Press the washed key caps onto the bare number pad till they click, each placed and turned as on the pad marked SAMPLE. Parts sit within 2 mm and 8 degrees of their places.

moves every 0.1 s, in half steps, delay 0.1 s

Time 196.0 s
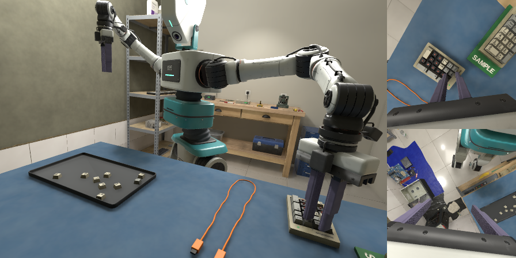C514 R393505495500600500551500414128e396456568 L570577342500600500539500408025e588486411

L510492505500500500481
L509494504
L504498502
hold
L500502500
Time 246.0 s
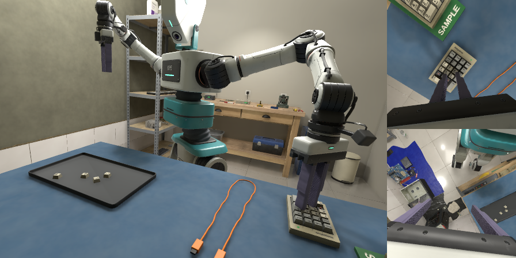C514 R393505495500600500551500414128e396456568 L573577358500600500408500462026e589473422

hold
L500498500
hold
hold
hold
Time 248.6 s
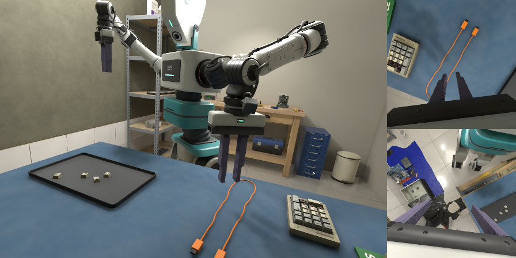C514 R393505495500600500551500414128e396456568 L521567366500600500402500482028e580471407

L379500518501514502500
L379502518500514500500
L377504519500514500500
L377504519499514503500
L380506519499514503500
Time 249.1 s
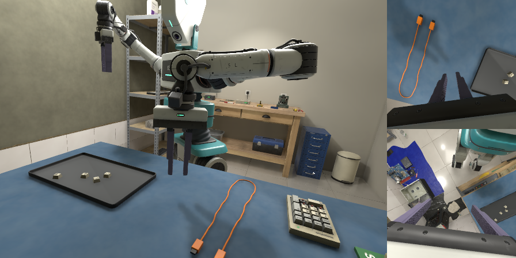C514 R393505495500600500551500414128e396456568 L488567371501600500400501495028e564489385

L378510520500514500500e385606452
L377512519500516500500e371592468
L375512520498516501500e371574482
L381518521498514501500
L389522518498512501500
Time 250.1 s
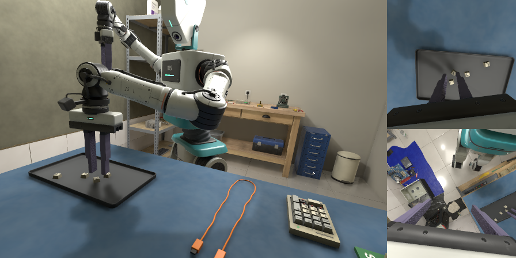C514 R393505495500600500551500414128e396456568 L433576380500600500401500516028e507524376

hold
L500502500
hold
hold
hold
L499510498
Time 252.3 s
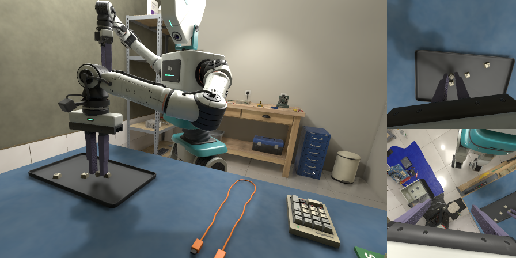C514 R392505495500600500551500414128e396456568 L435576379500600500401500515021e508524376

L595486485500490500500
L609488485500488500500
L615490484502486499500
L618492484503486498500
L620494483502488499500
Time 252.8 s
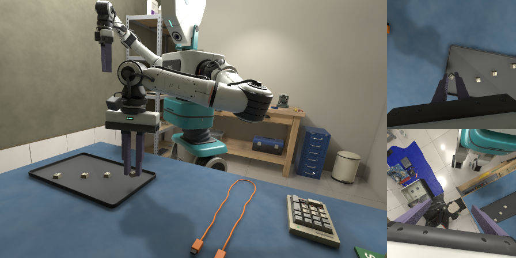C514 R393505495500600500551500414128e396456568 L463572375500600499400500504021e534517374

L620494483502488499500
L618494484502486499500
L618496484502486499500
L619496482500488500500e575394573
L619496482500488500500
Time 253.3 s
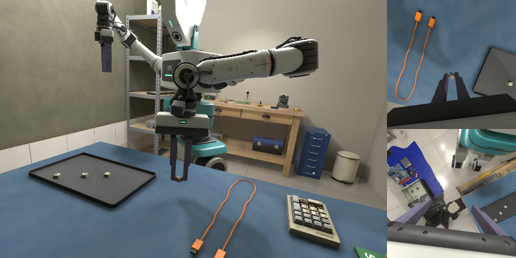C514 R393505495500600500551500414128e396456568 L496571371500600500400500492021e564487385

L620498483500486500500
L620498483501486497500
L619498482501486497500
L619500482499486498500
L619502482500488500500
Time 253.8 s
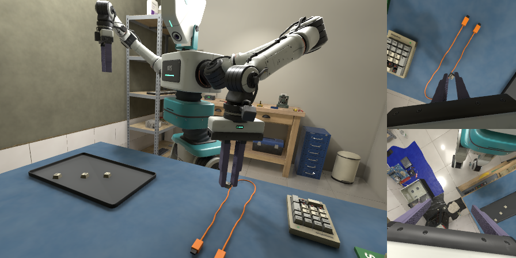C514 R393505495500600500551500414128e396456568 L528571366500600500402500479021e578469406

L620502483502488499500
L620502483501486497500
L618504484499486498500
L615506484499488498500
L609506485499490498500
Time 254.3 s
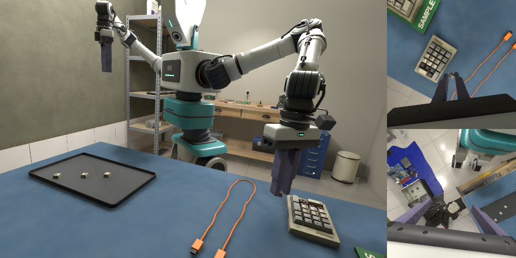C514 R393505495500600500551500414128e396456568 L561572362499600500405499467021e585466421

L599506485501490497500
L578506489
L556508491499496498500
L535506495
L518502498
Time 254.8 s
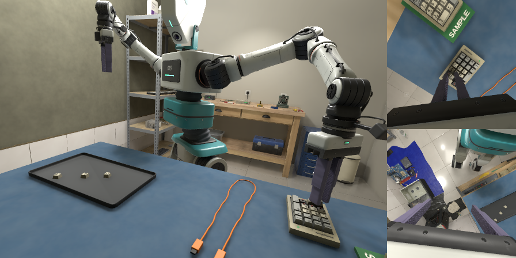C514 R393505495500600500551500414128e396456568 L582574358500600500408500461021e588470424

hold
L502500499
hold
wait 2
L500508500
L501516502
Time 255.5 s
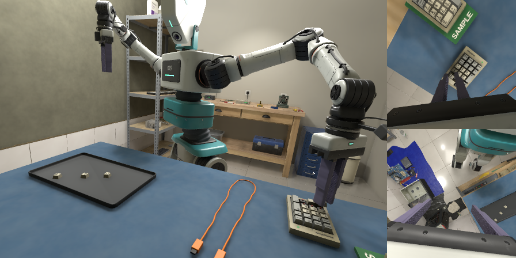C514 R393505495500600500551500414128e396456568 L584574358500600500408500461021e589471424

L500514500
L500508500500500500510
L500504500500500500505
hold
hold
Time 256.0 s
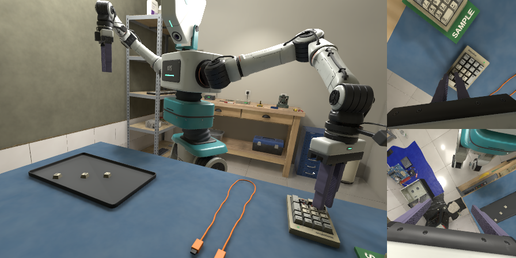C514 R393505495500600500551500414128e396456568 L584577358500600500408500461021e589472424

hold
hold
hold
L500496500
L498492501500500500481
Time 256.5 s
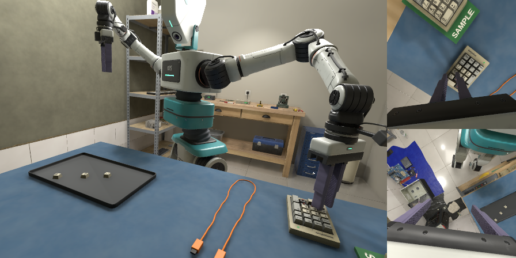C514 R393505495500600500551500414128e396456568 L584576358500600500408500461026e589472424

hold
L500498500
hold
hold
L500506500
L500512500
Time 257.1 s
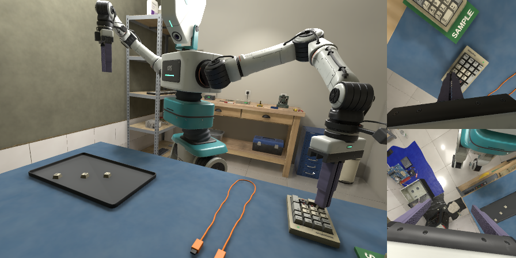C514 R393505495500600500551500414128e396456568 L584576358500600500408500461003e589472424

L500516500
L500514500
L500516500
hold
hold
L500496500
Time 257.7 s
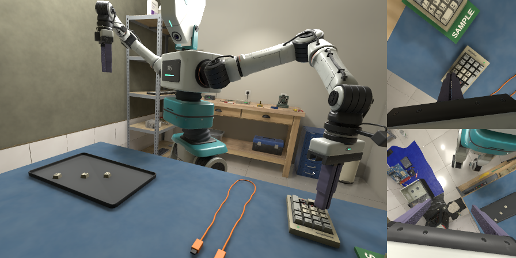C514 R392505495500600500551500414128e396456568 L584577358500600499408500461003e589472423

L497478502503500501525
L479472504
L455474507500498500500
L428480513500496500500
L407482514500494500500
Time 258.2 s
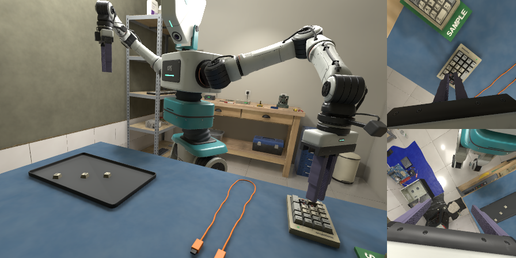C514 R393505495500600500551500414128e396456568 L577572360500600500408500460026e588470425

L392484516500494500500
L384486519500494500500
L382490520501494502500
L384492519501492502500
L381494518501492502500
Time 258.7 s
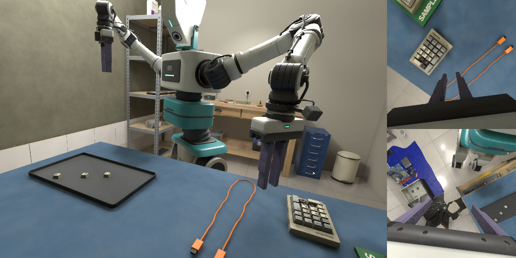C514 R393505495500600500551500414128e396456568 L546568364501600500411501455028e583463420

L381496518499492503500
L382496520499494503500
L382498520500494500500
L381500518500492500500
L381500518501492502500
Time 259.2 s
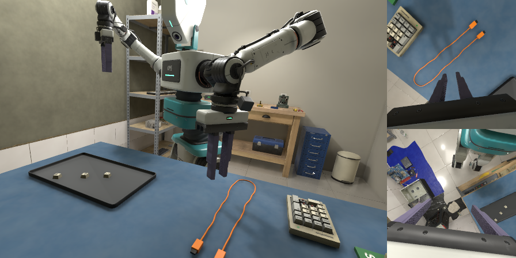C514 R393505495500600500551500414128e396456568 L514567370501600500414501449028e575466404

L384500519501494502500
L384502519501494502500
L390504517499492503500
L398506515499492503500
L395506517500494500500e400658454
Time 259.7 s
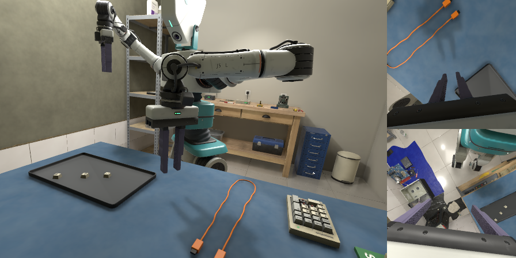C514 R393505495500600500551500414128e396456568 L483567374500600500418500443028e560491382

L386508518500494500500e372640470
L380508519498494501500e363594482
L382512523500494500500e375546489
L382512520498494501500e381510492
L381516518498494501500e385506502
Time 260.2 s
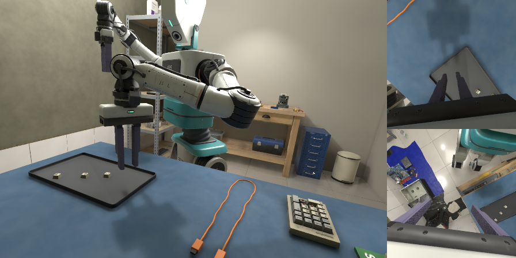C514 R393505495500600500551500414128e396456568 L452569379501600501421501438028e528521374

L389520518498494501500e395502510
L397522518499496503500e407496514
L416522513499498503500
L437522509499498503500
L461518506
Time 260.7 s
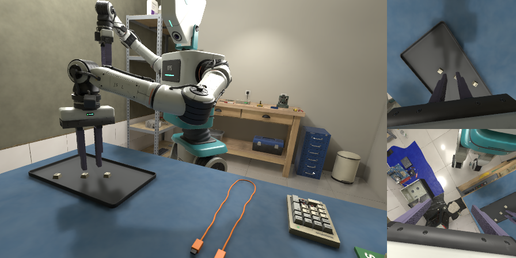C514 R393505495500600500551500414128e396456568 L425574384501600500424501435028e500522377

L479512504
L489506502
hold
hold
hold
hold
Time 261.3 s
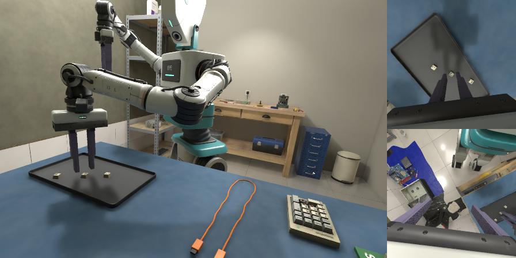C514 R393505495500600500551500414128e396456568 L421576384500600500424500435028e495523379

L502510499
L502520499
L502522499
L500516500
L500510500
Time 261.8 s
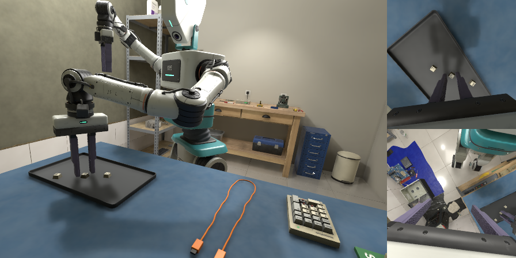C514 R393505495500600500551500414128e396456568 L421580384500600500424500435028e495524379

L500504500500500500472
L500502500
hold
hold
hold
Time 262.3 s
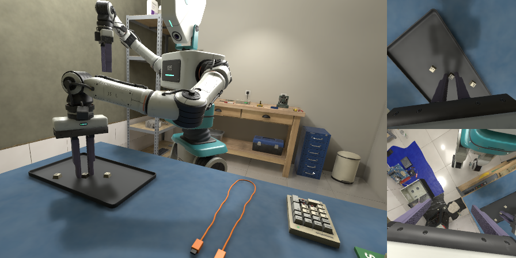C514 R393505495500600500551500414128e396456568 L421581384500600500424500435021e495525379

hold
L500496500
L500482500
L503468498
L523470495
L548480493500502500500
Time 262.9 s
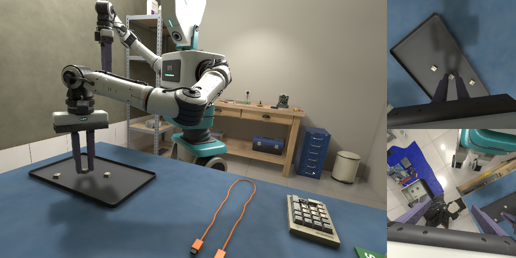C514 R393505495500600500551500414128e396456568 L422577384500600500424500435021e495523379

L578486489500506500500
L599488485500506500500
L614490482502506499500
L621490482503508498500
L623492481503508498500
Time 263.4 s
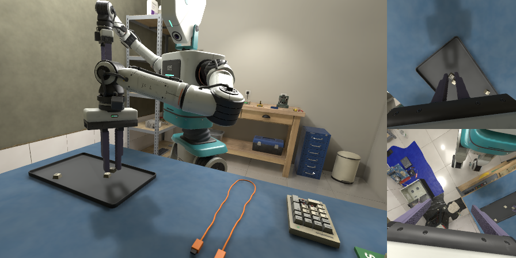C514 R393505495500600500551500414128e396456568 L447573380499600499421499438021e518520374

L625494480501508497500
L626494482501508497500
L624494483502508499500
L623496481502506499500
L623498481502506499500e602394563
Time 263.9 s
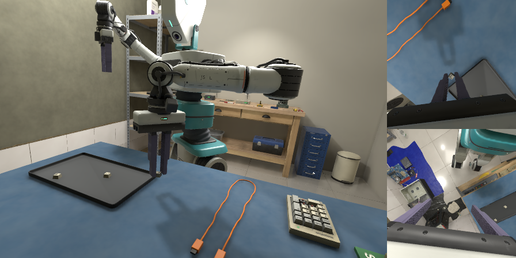C514 R393505495500600500551500414128e396456568 L481571375500600500417500445021e553503378

L625498480500508500500e589402576
L625498480500508500500
L626500482500506500500
L625500480500506500500
L622500480499508498500
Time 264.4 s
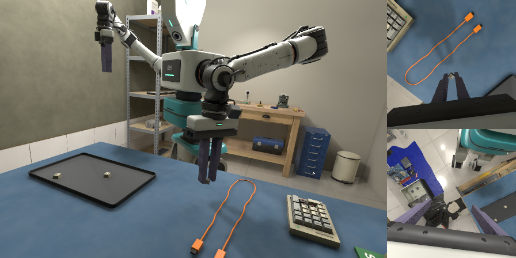C514 R393505495500600500551500414128e396456568 L515571370499600500413499450021e576477399

L625500480501508497500
L625502480501508497500e533486567
L623502481499508498500
L623504481499508498500
L623506481501508497500
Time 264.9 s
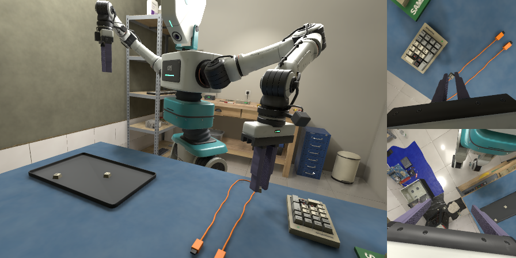C514 R393505495500600500551500414128e396456568 L548572365499600500410499456021e586470419

L614508482502506499500
L602508485500506500500
L582506488499504498500
L558506491
L535504495
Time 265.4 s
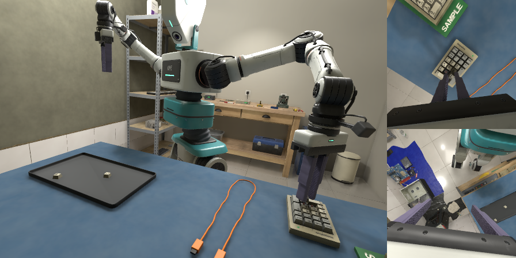C514 R393505495500600500551500414128e396456568 L576574361499600500408499461021e590473427

L519504497
hold
hold
hold
L499500498500502500500
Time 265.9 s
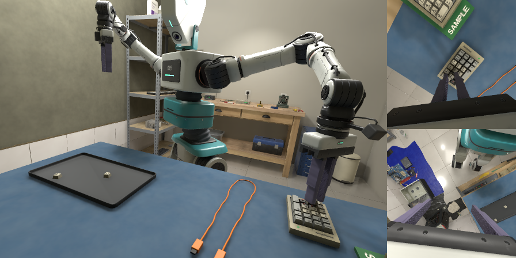C514 R393505495500600500551500414128e396456568 L579574361500600500408500461021e591474427

hold
hold
hold
L500506500
L500512500
L500512500
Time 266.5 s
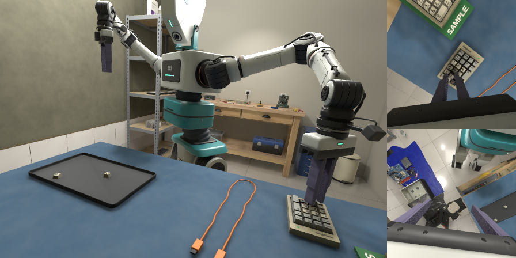C514 R393505495500600500551500414128e396456568 L579575360500600500408500461021e591474427

L498510501500500500510
L498504501500500500505
hold
hold
hold
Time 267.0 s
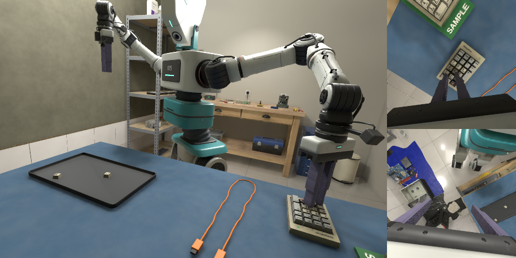C514 R393505495500600500551500414128e396456568 L579577360500600500408500461031e591475426

hold
hold
L500496500
L500492500500500500481
hold
hold
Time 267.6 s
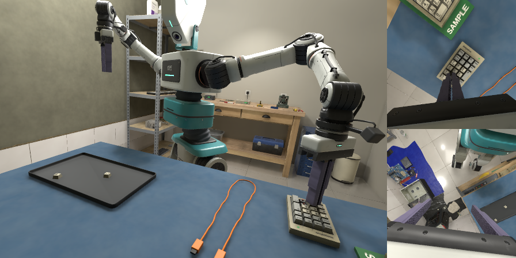C514 R393505495500600500551500414128e396456568 L579576360500600500408500461003e591474426

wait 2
L500506500
L500512500
L500516500
L500514500
L500516500
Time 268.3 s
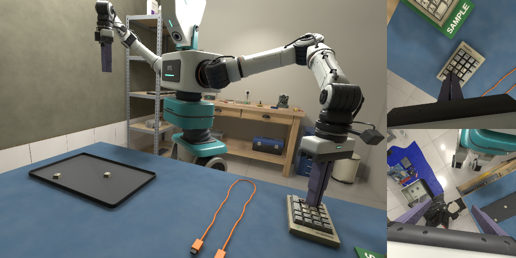C514 R392505495500600500551500414128e396456568 L579577361500600500408500461003e591475426

hold
hold
L500496500
L497480499500502500525
L478472499500504500500
L455476507500508500500
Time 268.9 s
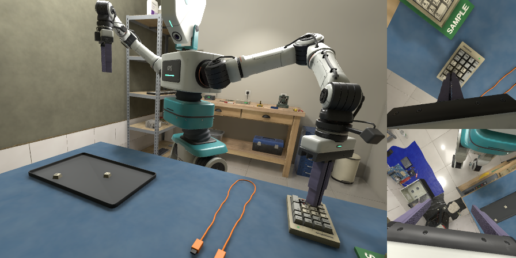C514 R393505495500600500551500414128e396457568 L579575360500600500408500462003e591474427

L427480508500514500500
L407482509500520500500
L392484512500522500500
L385486513501524502500
L384490514501524502500
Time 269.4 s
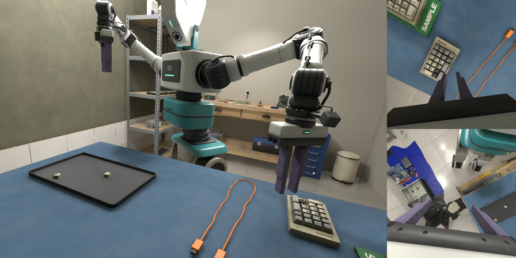C514 R393505495500600500551500414128e396456568 L558570363500600500403500476028e588470424

L381492514501524502500
L381494514500524500500
L383496513500524500500
L383496513501522502500
L383496513501522502500
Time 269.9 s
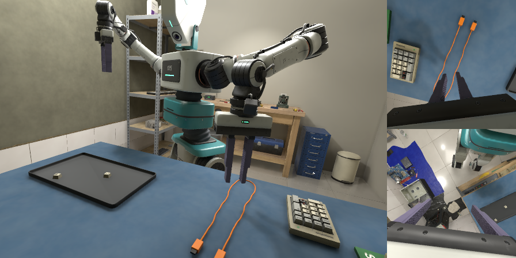C514 R393505495500600500551500414128e396456568 L526567366501600500400501499028e581473408

L381498514499524503500
L381500514499524503500
L381502514500524500500
L381502514500524500500
L382502511501524502500
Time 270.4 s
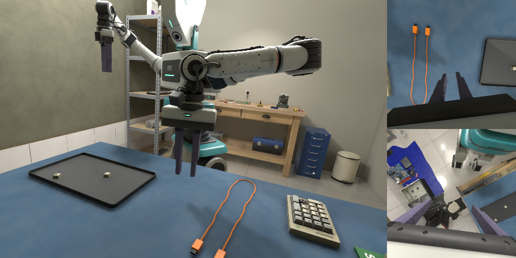C514 R393505495500600500551500414128e396456568 L493567370501600500402501521028e566489386

L383502513499524503500e391596451
L381504514498524501500e379582463
L379506515498524501500e375566475
L379508515500524500500e375552487
L381508514500524500500
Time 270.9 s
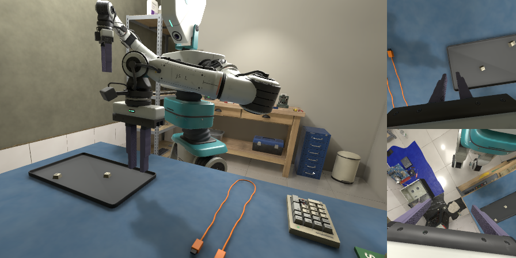C514 R393505495500600500551500414128e396456568 L461568374500600500409500542028e535513373

L381508514499524503500
L383512513499524503500
L383516513498524501500
L383518513498524501500
L392520512498520504500
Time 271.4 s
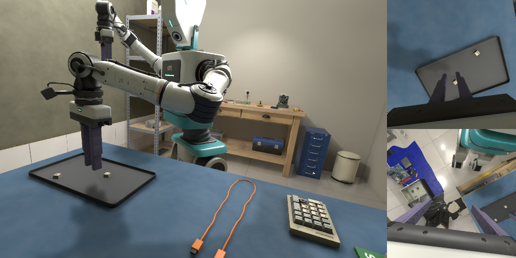C514 R393505495500600500551500414128e396456568 L429570377501600501421500561028e501520376

L403520512498516504500
L424520508499512503500
L446520504499508503500
L467516500
L483508499
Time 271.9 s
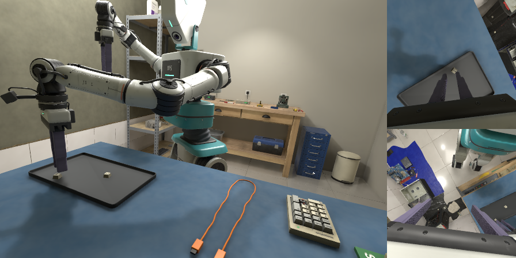C514 R392505495500600500551500414128e396456568 L405575380501600501431500572028e479519386

L494504499
L499502498
hold
hold
hold
L500510500
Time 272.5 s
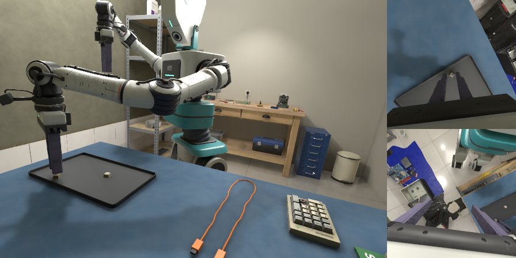C514 R393505495500600500551500414128e396456568 L403577380500600500431500572028e477519387

L501520502
L501520502
L500514500
L500510500
L500506500500500500472
